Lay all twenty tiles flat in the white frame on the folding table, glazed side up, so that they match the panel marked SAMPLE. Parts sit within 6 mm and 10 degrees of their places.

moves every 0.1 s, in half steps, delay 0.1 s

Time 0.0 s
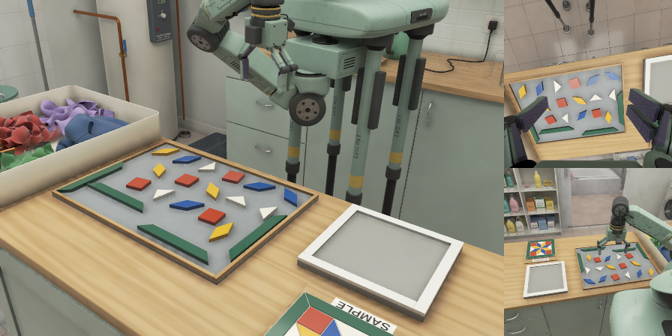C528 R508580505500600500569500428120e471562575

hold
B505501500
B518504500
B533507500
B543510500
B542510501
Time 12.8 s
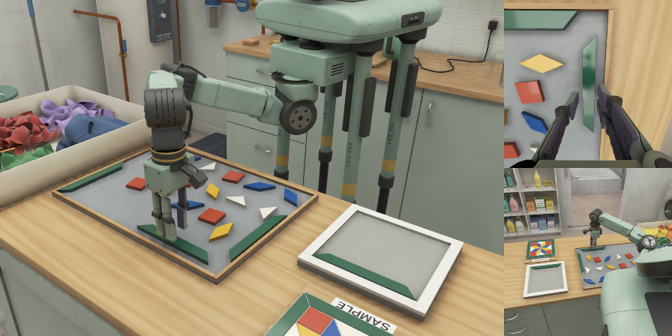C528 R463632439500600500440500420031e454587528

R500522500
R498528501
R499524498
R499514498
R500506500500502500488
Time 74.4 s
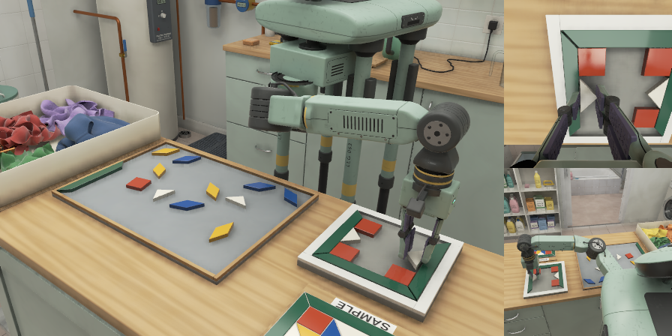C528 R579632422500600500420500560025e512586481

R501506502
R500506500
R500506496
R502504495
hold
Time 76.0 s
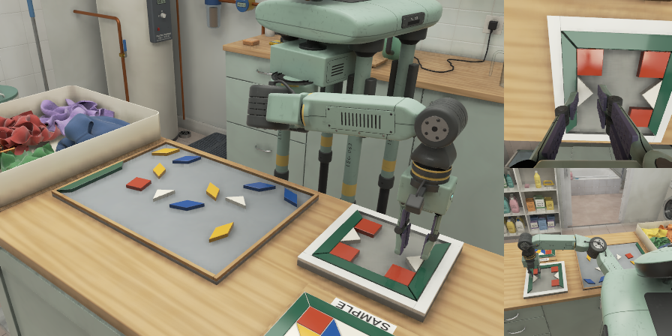C528 R576630423500600500417500555032e511585481

R420484555500456500500
R404488568502448499500
R400492572502444499500
R394496575503440501500
R392498576503440501500
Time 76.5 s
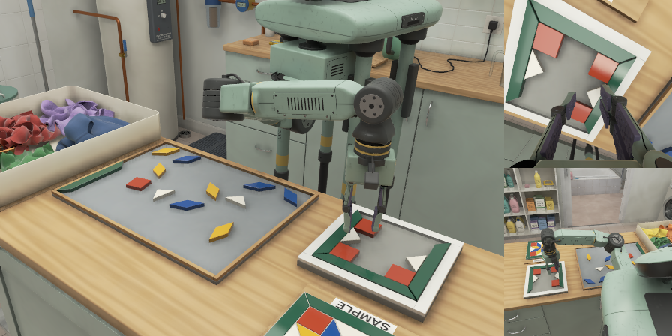C528 R553627440500600499401500514041e486585492

R394498575503442501500
R394500575503440501500e414510587
R392502576503440501500e421508597
R392502576503440501500e429500609
R393504573503440501500e439500615
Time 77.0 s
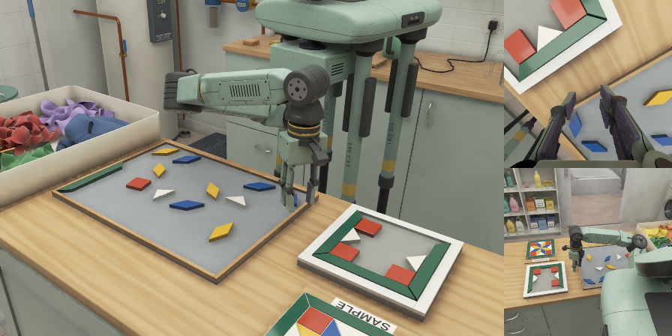C528 R524626460500600499409500459041e460589515

R398506573503442501500e449502617
R406510567503450501500e460502613
R422512554503462501500e474500596
R440514541503474501500e482508571
R459514529500484500500e491502554
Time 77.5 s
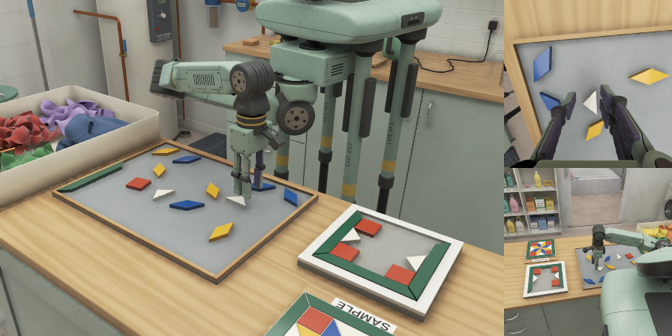C528 R499629477500600500436500423041e447589545

R477512516e498490537
R487510509e503484523
Re504490507
hold
hold
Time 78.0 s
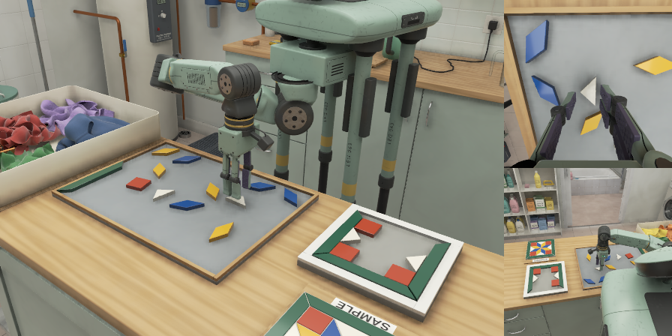C528 R495631480500600500439500421041e446588555

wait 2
R500512500
R500522500
R501526502
R501522502
R500514500
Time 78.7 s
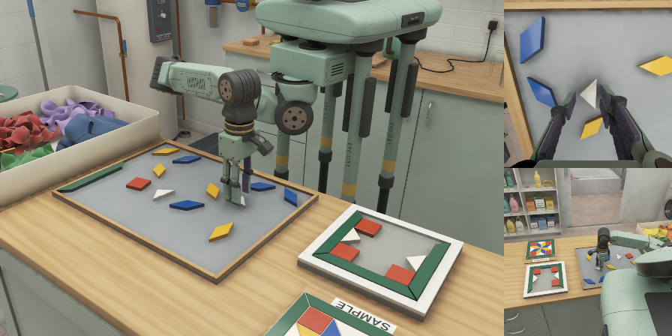C528 R495635480500600500439500421041e446590555

R499506498500500500485
hold
hold
hold
hold
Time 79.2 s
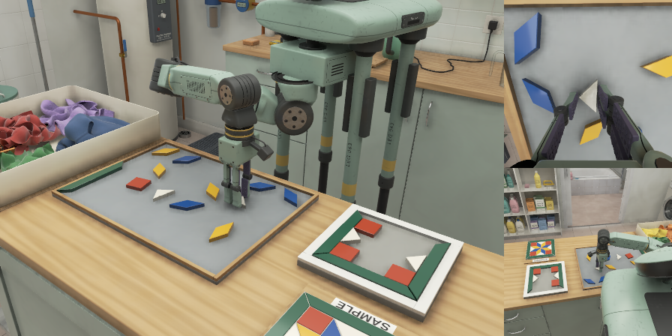C528 R495637480500600500439500421030e446591555

hold
R500498500
R500486500
R504474498
R515468486
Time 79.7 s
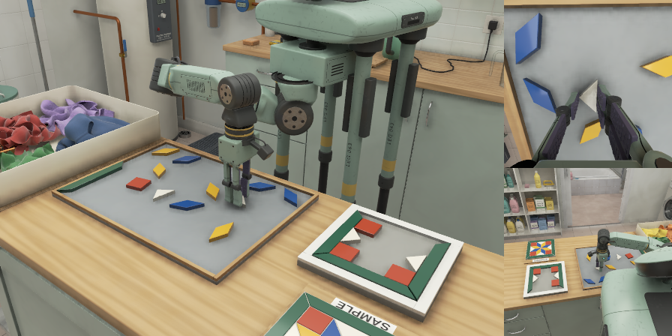C528 R495636480500600500439500421029e446590555

R531468469
R550470448
R566472434
R582478422
R591484413500498500500
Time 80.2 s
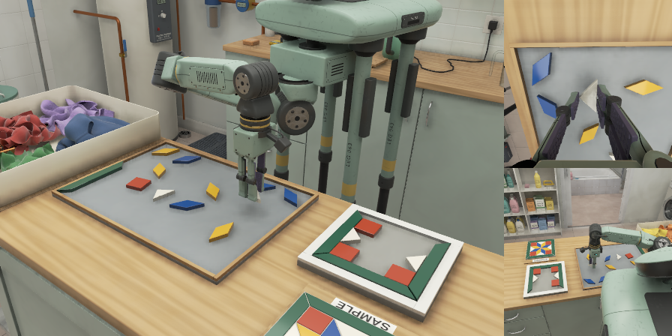C528 R505628470500600500439500421029e451583540

R592492410
R591496408
R591500408
R592502410
R593506409
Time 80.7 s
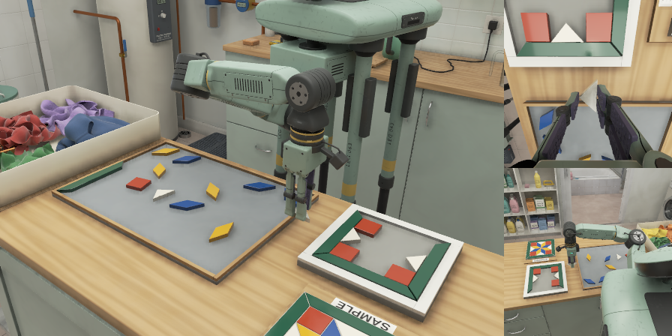C528 R529625446500600502440501420029e469578511

R588510412
R580514418
R566516431
R550518448
R534518465
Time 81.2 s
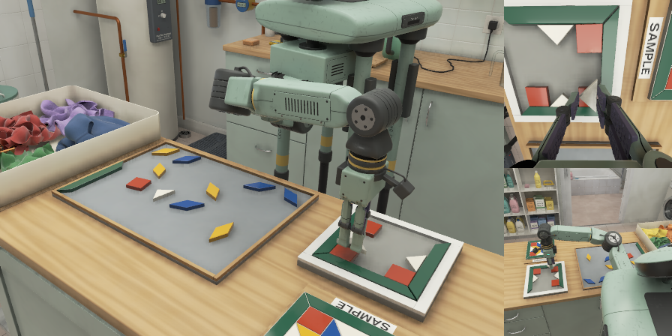C528 R553628423500600501440501420029e496581488

R519516480
R508514489
R502508495
hold
hold
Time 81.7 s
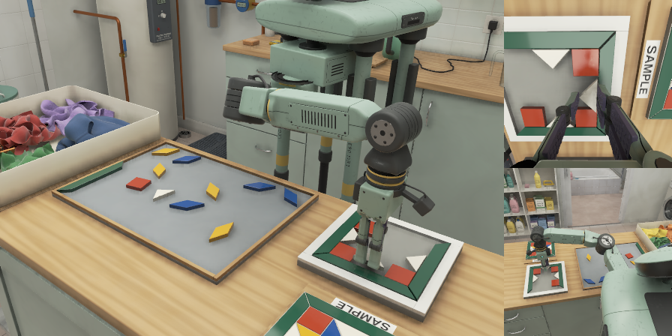C528 R557631419500600500440500420029e499583486

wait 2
R500502500
R500504500500498500500
R500508500
R498508501
R498506501
R500504500
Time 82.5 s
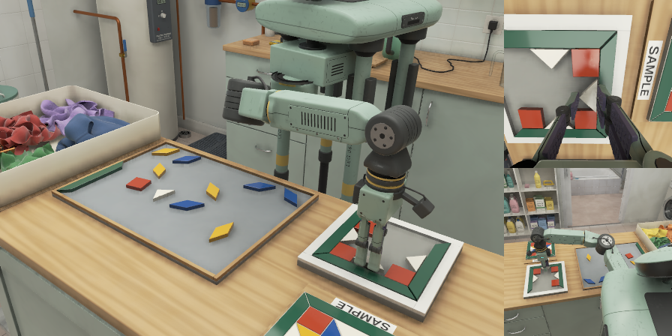C528 R557633419500600500440500420029e498584486

R499506498
R498506496
hold
R499500498
R499500498500500500510
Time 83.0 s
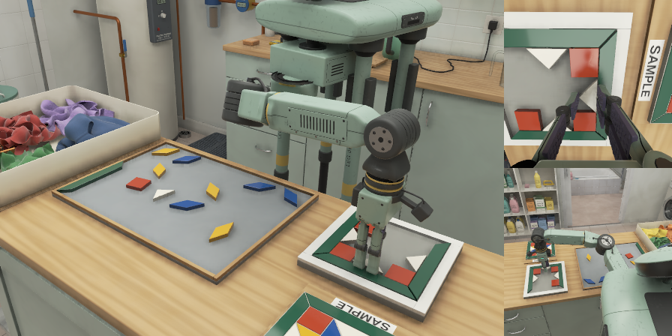C528 R557634419500600501440500420029e498584486

R499500498500500500506
hold
hold
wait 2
R501490502
R497480504
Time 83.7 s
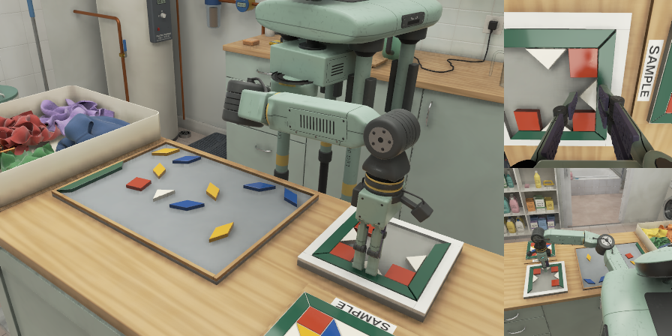C528 R557634418500600500440500420036e498584486

R483476511500498500500
R464480522500496500505
R442482536500494500500
R425484546500492500500
R410488553500492500500
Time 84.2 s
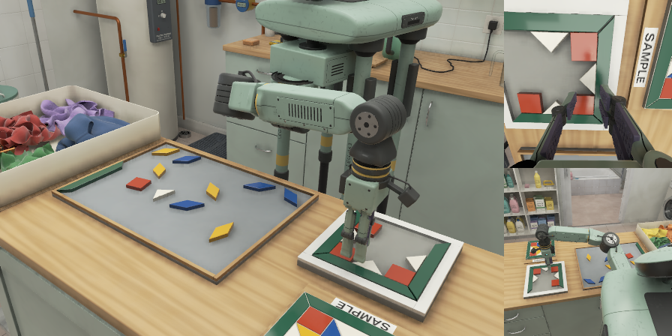C528 R549629423500600500443500418041e491581491

R402492560500490500500
R398496564502490499500
R398498564503490501500
R397500562503490501500
R397500562503490501500
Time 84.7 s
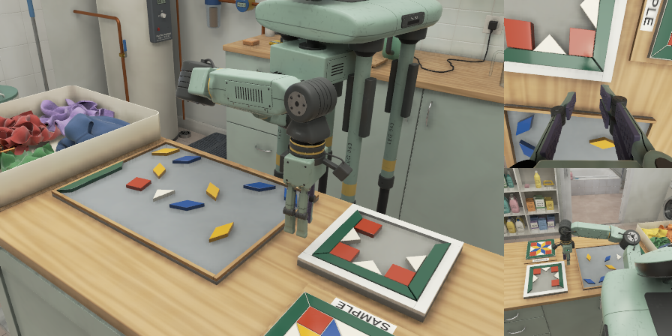C528 R523626439500600499450499413041e469580510

R395500563502488499500
R396500565502488499500
R398502564503490501500
R395502563503490501500
R399504561503490501500
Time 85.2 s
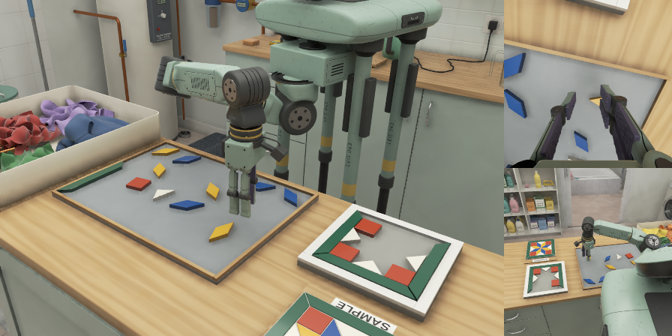C528 R495626456500600499459499409041e453584533

R399508561501490502500
R411510555500492500500
R425512546502494499500
R444514535503494501500e494502547
R459514525e502486539
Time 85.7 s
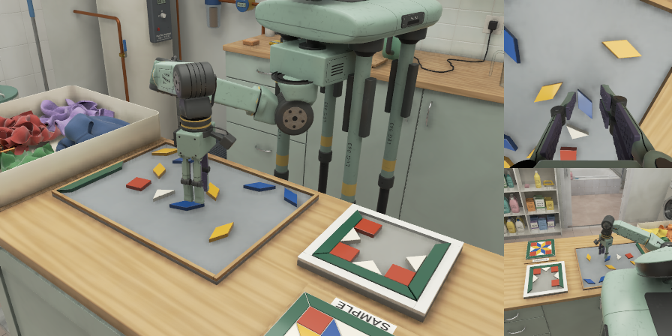C528 R469629471501600500467500406041e445590557

R478512513e503486525
R487510506
hold
hold
R500500500
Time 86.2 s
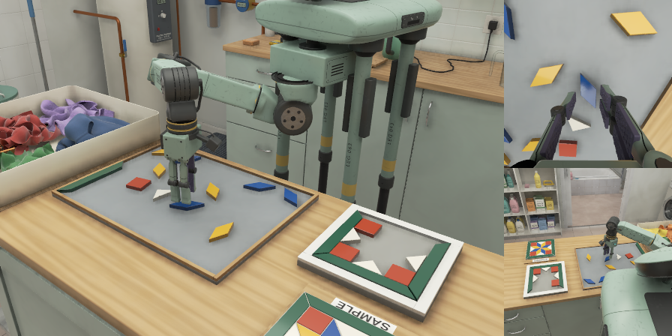C528 R465631474500600500468500405041e446589560

hold
hold
R500512500
R502524499
R499526498
R499522498
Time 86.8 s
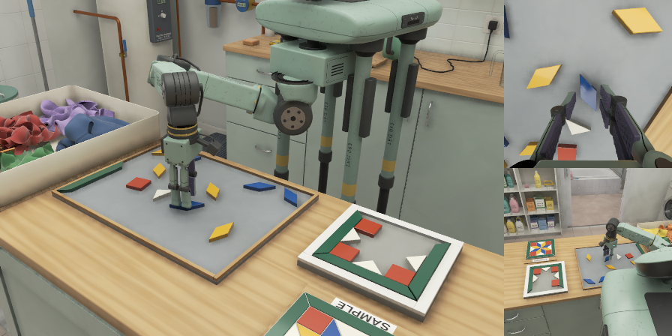C528 R465635474500600500468500405041e445590560

R500514500
R500506500500500500486
hold
hold
hold
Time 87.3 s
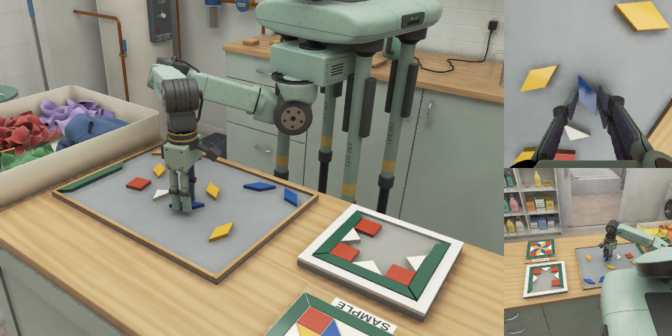C528 R464637474500600500468500405030e445591560

hold
hold
R500498500
R501488502
R504476500
R520468490500502500500
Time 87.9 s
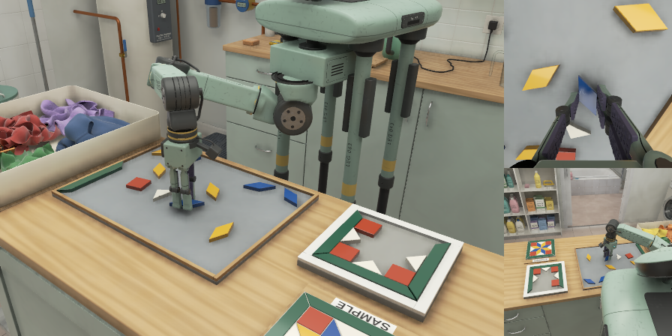C528 R465635474500600500468500405030e445590560

R541464480500504500500
R564468471500506500500
R584472463500508500500
R600478455500510500500
R613484449499512498500
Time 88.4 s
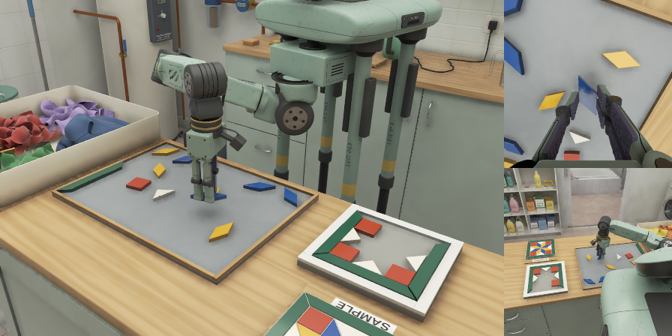C528 R481627467499600501463500407030e448584551

R616490449499512498500
R615496448500512500500e533498404
R618500446499512498500e537506399
R616502447497512499500e548496407
R616500449498512501500e558496409
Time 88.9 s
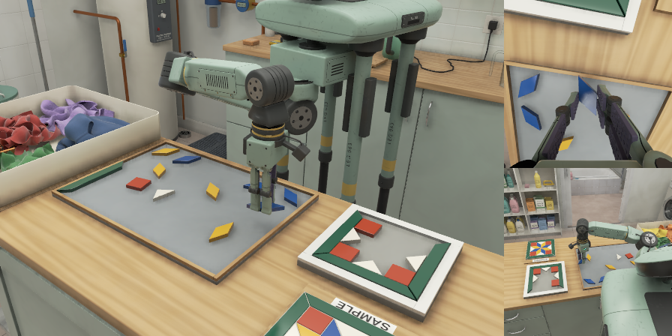C528 R512625453500600501452501412030e458580527

R614500450497512499500e560512405
R615506448499512498500e568512408
R613510449499512498500e575504418
R600512455497510499500
R585514460497508499500
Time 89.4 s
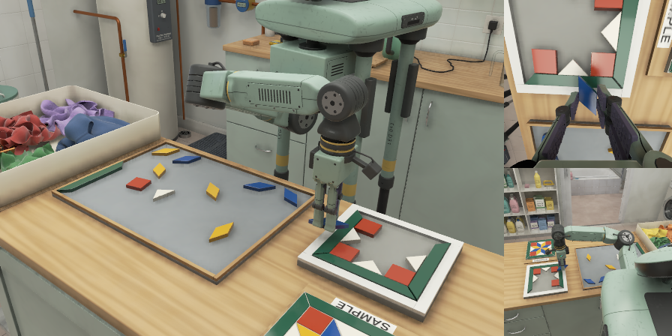C528 R543627439500600501443501418030e476580502

R559516471
R544518481500502500500
R525514488
R513510494
R504506498
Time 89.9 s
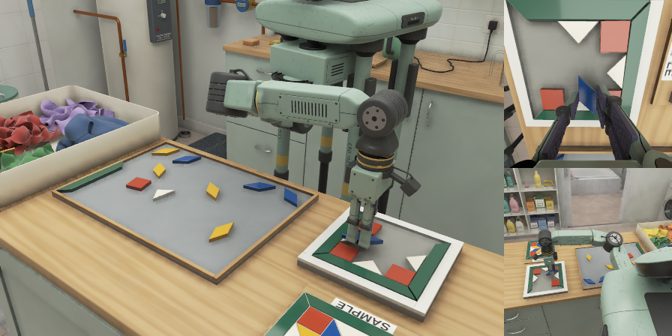C528 R556631434499600501440500420030e489582492

hold
hold
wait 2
R499500498
R499504498
R499506498
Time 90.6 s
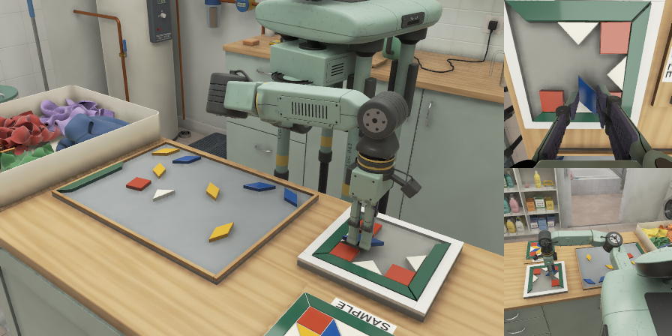C528 R556631433500600501440500420030e489582492

R498506501
R498506501
R500506500
R500506500500502500500
R496506500
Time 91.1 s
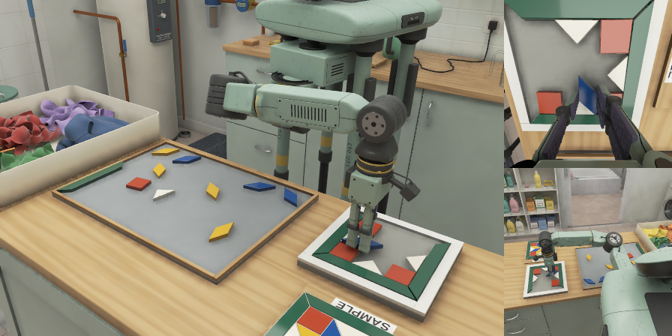C528 R556633433500600501440500420030e489583492

R494504501
hold
R501500502500500500510
R500500500500500500505
hold
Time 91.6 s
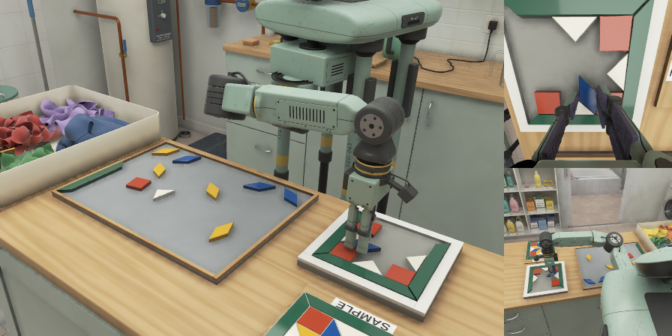C528 R556634433500600500440500420035e488583492

R500500500
hold
hold
R500488500
R496478502
R484476512
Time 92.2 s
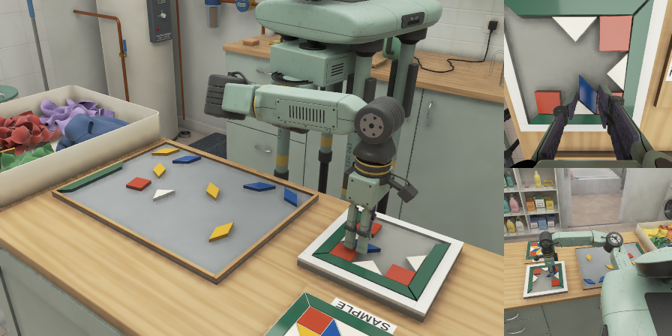C528 R555633433500600501440500420035e488583492

R466480526500504500505
R444482541500506500500
R428486553500508500500
R415488562500510500500
R405490569500512500500
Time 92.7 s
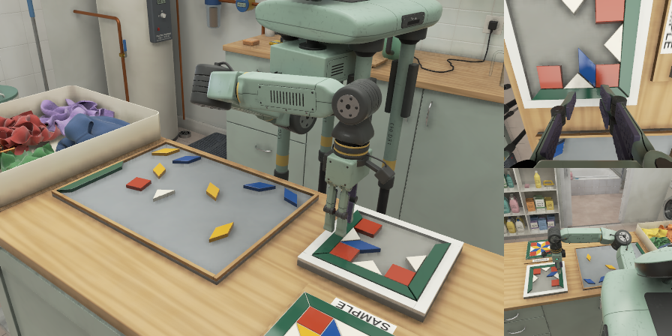C528 R542627443500600500436499423040e473579505

R402494573502512499500
R400498574502510499500
R404500572503510501500
R400500574503510501500
R400500574503510501500
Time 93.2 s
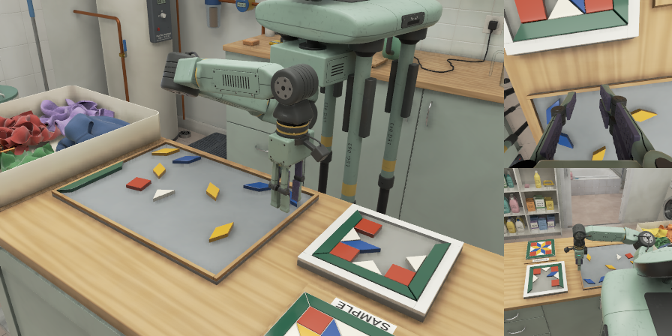C528 R519626461500600499429499429040e458580526

R404502572503510501500
R402506573503512501500
R404508572502512499500
R413510563500510500500
R425512555501506502500
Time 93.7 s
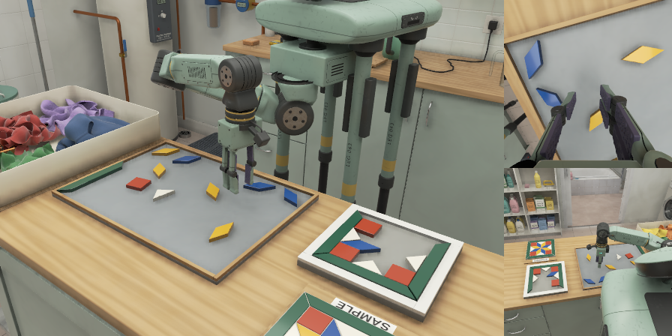C528 R493627480500600500422500437040e447586556

R446514540503504501500e499508561
R464514527e506488548
R478512515e506488530
R488510508
R495506503
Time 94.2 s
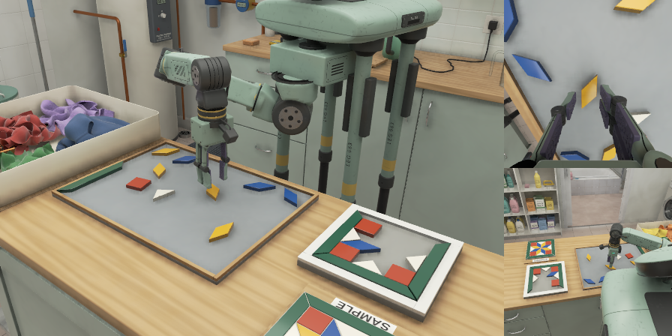C528 R479631490500600500420500440040e446588572

hold
hold
hold
hold
R500512500500502500500
R500524500
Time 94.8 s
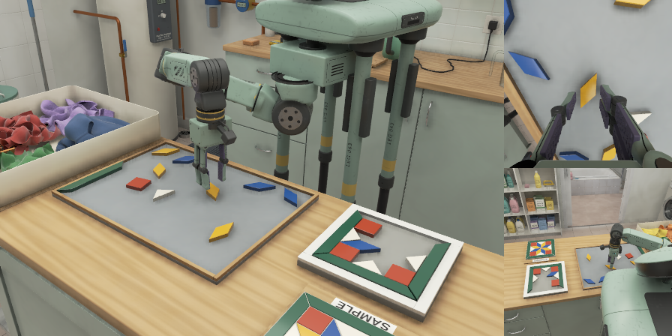C528 R478632490500600500420500440040e446589573

R500526500
R500522500
R500514500
R500506500500500500486
hold
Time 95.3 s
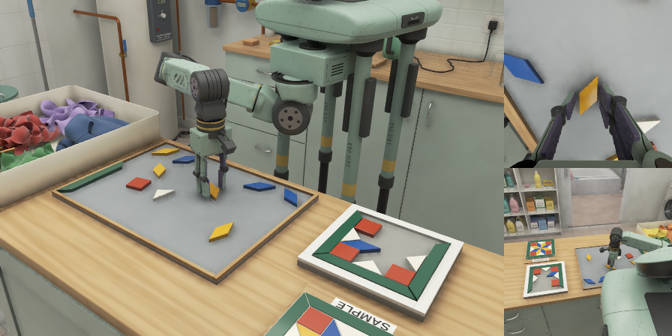C528 R478637490500600500420500441038e446591573

hold
hold
hold
hold
R500498500
R500486500
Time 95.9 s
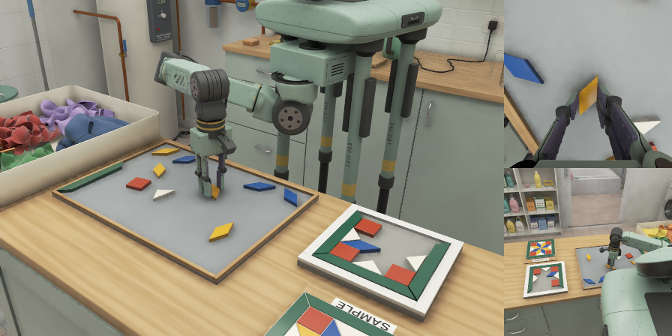C528 R478637490500600500420500441030e446591573

R503474496
R518468487
R536468478500496500500
R558470464500494500500
R577472453500492500500
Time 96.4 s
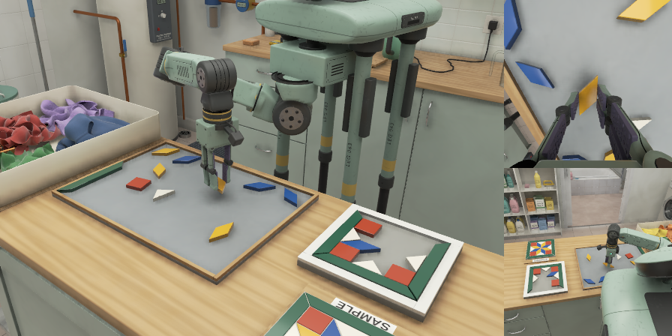C528 R484630487500600500421500439030e447587569

R590478442500490500500
R599484438500490500500
R604490435499490498500e525494383
R607496436497490499500e527510379
R606500434497488499500e541500384
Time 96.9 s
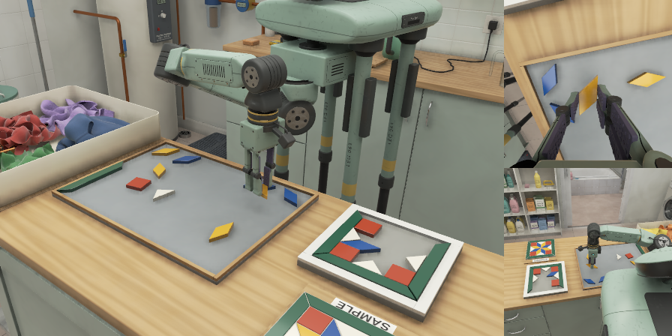C528 R510625471500600501426500432030e452579542

R604500435498488501500e555486395
R606500434499490498500e559510388
R604502435499490498500e563524388
R601506434499490498500e571514400
R600508437497490499500
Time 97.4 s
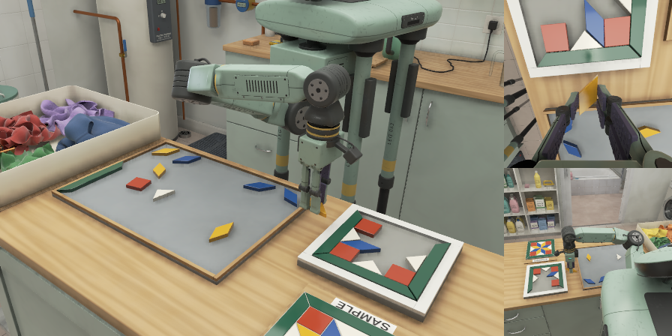C528 R541626452500600501434501425030e471581506

R591514444497490499500
R574516452497492499500
R556516464
R539516474497498499500
R522516485
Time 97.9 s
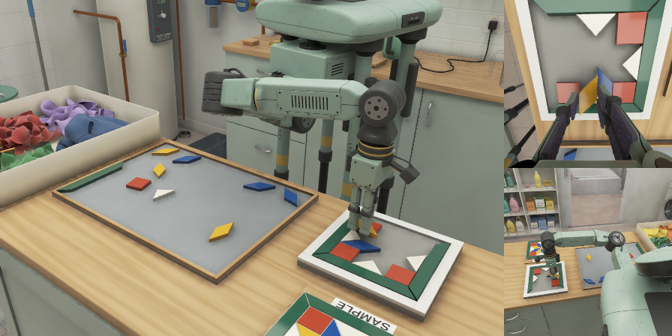C528 R559629441500600501439500421030e486582494

R509512491
R503506496500500500500
hold
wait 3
R500502500
R498506501500498500500
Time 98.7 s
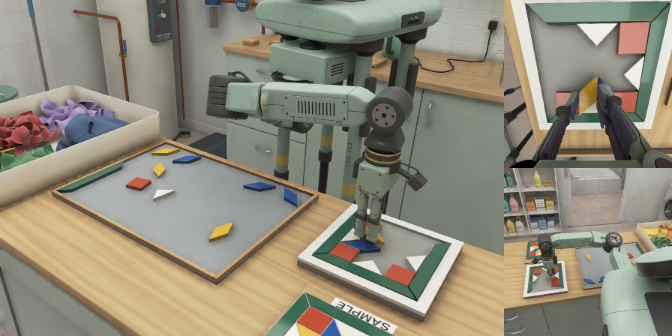C528 R561631439500600500439500421030e489583491

R498508501
R498506501
R500506500
R500506500
R498504501
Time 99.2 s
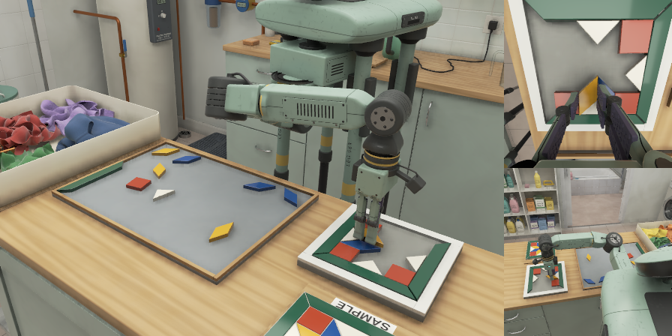C528 R561633439500600500440500420030e488584491

R497502504500498500500
R496502506
hold
R500500500500500500510
R500500500500500500505
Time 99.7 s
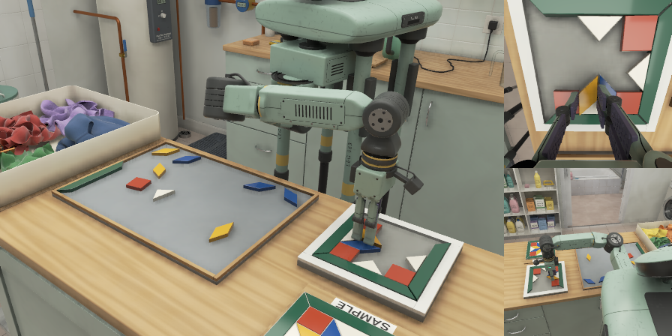C528 R560634440500600500440500420030e487584492

hold
R500500500
hold
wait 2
R500490500
R499480503
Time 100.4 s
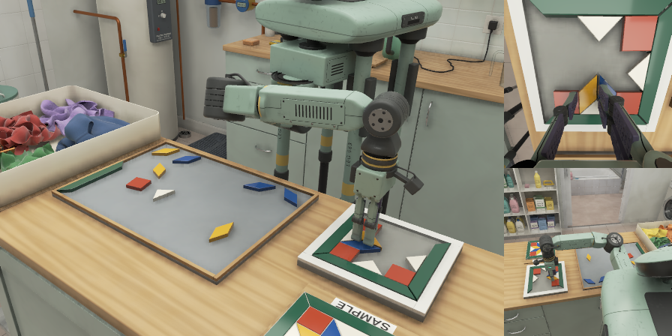C528 R560634440500600500440500420035e487584492

R488476517500502500500
R473480531500506500505
R455484553500510500500
R443486570500512500500
R433488582500514500500
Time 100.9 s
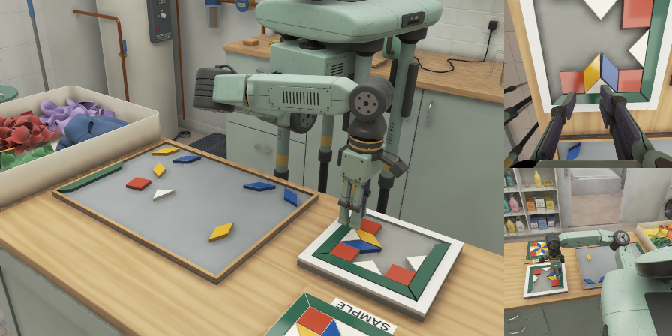C528 R553628449500600500436500423040e481581498

R428490589503514501500
R424498595503516501500
R424506595502516499500
R433510585502514499500e438520587
R445512570503510501500
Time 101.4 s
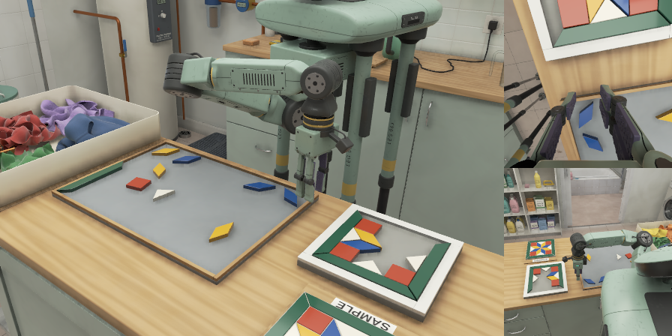C528 R534628473500600499426499433040e461580521

R460514551503506501500
R473514536503504501500
R483514520
R489510510
R496506504
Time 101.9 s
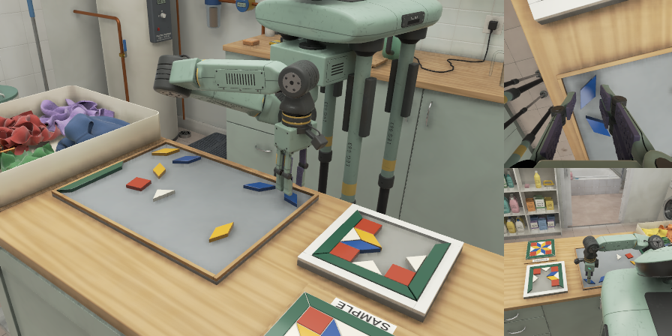C528 R525631484500600500423500436040e452584535

hold
hold
hold
hold
R500510500
R502522499
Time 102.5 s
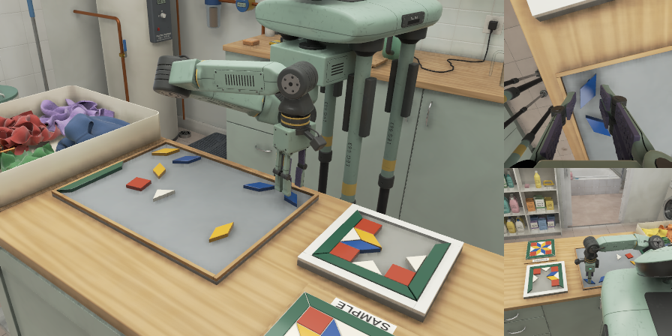C528 R525632484500600500423500436040e452584535

R502524499
R500520500
R498514501
R500506500500502500486
R500502500
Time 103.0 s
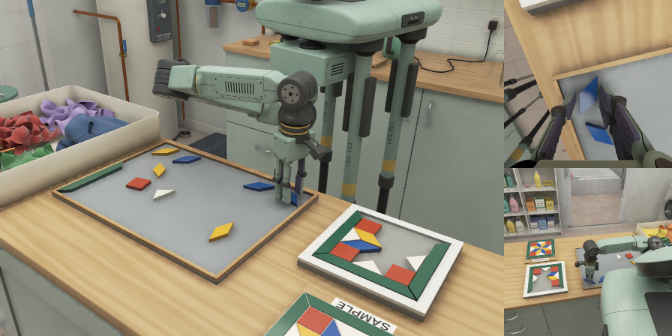C528 R525637484500600500423500436040e451586535

R500500500500500500500
hold
hold
hold
R500498500
R500488500
